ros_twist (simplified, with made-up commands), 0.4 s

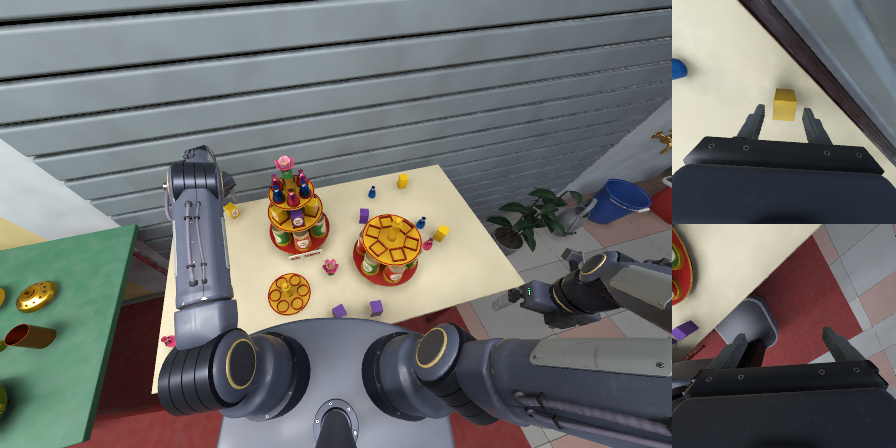R 177 -439 220, 0 0 -100, -32 -95 0, 110. L 620 418 74, 0 0 -100, 79 -61 0, 54. Base. Head 0 56. Camera 44 0 794, 56 0 -83, 0 -100 0

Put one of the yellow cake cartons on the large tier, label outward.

right_twist: {linear: {x: 0.000, y: 0.000, z: 0.000}, angular: {x: 0.00, y: 0.00, z: 0.00}}
right_gripper: {position: 0.110}
left_twist: {linear: {x: 0.000, y: 0.000, z: -0.079}, angular: {x: 0.01, y: -0.01, z: 0.00}}
left_gripper: {position: 0.054}
cmd_vel: {linear: {x: 0.000, y: 0.000}, angular: {z: 0.000}}
head: {pan: 0.00, tilt: 0.00}
